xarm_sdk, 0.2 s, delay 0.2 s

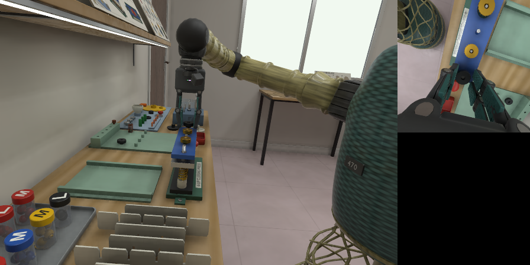R 593 -190 137, -1 0 -100, 100 -7 -1, 33. Base. Camera 616 493 315, -8 -95 -30, -100 6 7
arm.set_servo_cartesian([593.2, -189.6, 136.7, -179.6, 0.2, 86.1])
arm.set_gripper_position(252)
base.move(0.0, 0.0, 0.0)

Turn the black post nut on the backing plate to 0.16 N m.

arm.set_servo_cartesian([586.7, -166.6, 138.1, -180.0, 0.0, 85.7])
arm.set_gripper_position(236)
base.move(0.2, 0.0, 0.0)
